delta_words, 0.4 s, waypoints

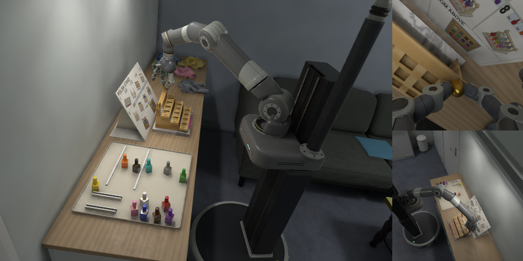R -85 724 1494, -2 100 6, -58 -6 81, 14, tips 0 -20 175, 30 98 176, 0 17 177, -30 95 176. Base. Camera 1687, 8 57 82, 99 -13 0

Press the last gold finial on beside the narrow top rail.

R down 7 close 14t500522490i500500500m500465482r500501500 B500500500
